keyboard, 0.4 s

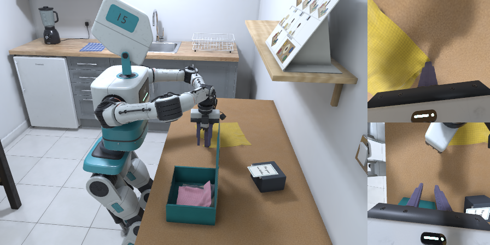R 98 740 1200, 0 100 0, 100 0 -6, 39. L 129 859 1371, 0 100 0, -45 1 -89, 0. Base. Camera 1673, 0 47 88, 100 0 0

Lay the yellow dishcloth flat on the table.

L> a19 s30 e3
